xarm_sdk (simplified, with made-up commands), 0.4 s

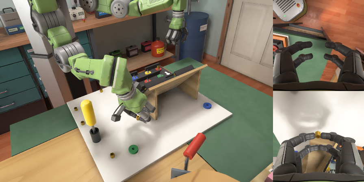R 464 -318 60, 13 38 -91, -95 32 0, 10, tips 18 -14 130, 18 12 130, -18 6 130, -18 -7 130. L 507 241 104, 0 0 -100, 51 86 0, 30, tips 18 23 131, 18 -23 131, -18 -22 130, -18 23 131. Base. Camera 636 -791 529, -29 76 -59, 95 31 -7
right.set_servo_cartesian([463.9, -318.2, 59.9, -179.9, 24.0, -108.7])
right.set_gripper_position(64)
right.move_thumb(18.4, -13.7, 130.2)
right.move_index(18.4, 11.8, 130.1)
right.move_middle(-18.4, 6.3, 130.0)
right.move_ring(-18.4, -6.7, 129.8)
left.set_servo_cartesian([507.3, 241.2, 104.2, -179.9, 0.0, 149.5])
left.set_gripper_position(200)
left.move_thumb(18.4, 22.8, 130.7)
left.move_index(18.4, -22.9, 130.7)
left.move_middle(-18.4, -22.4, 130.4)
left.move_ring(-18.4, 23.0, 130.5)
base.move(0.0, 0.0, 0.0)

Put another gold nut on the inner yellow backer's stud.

right.set_servo_cartesian([397.2, -277.6, 105.1, -180.1, 23.9, -92.5])
right.set_gripper_position(0)
right.move_thumb(18.4, -9.7, 128.2)
right.move_index(18.4, 4.8, 127.0)
right.move_middle(-18.4, 1.3, 126.9)
right.move_ring(-18.4, -1.7, 126.8)
left.set_servo_cartesian([506.6, 241.4, 104.5, -179.9, 0.1, 149.5])
left.set_gripper_position(201)
left.move_thumb(18.4, 23.0, 130.8)
left.move_index(18.4, -22.8, 131.3)
left.move_middle(-18.4, -23.4, 131.1)
left.move_ring(-18.4, 23.0, 131.2)
base.move(0.1, 0.0, 0.0)
